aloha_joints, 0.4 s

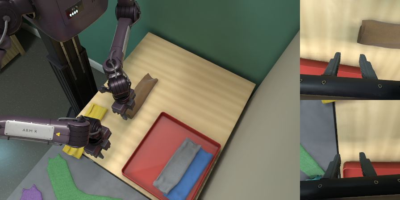R joints 22 54 -57 103 -59 -42 100, 376 -230 908, 14 2 -99, -23 97 -1, 40. L joints 2 6 -60 92 29 -85 44, 332 -42 907, 13 2 -99, -23 97 -1, 40. Torso joints 939. Base. Camera 722 -386 1957, -30 38 -88, 76 64 2
[0.040, 0.100, -1.041, 1.613, 0.505, -1.486, 0.772, 0.36, 0.384, 0.936, -0.989, 1.801, -1.022, -0.726, 1.745, 0.36, 0.939, 0.000, 0.000, 0.000]

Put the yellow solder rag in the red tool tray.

[-0.010, 0.112, -1.203, 1.617, 0.592, -1.467, 0.882, 0.36, 0.280, 1.074, -1.067, 1.923, -0.884, -0.724, 1.710, 0.36, 0.938, 0.000, 0.000, 0.000]
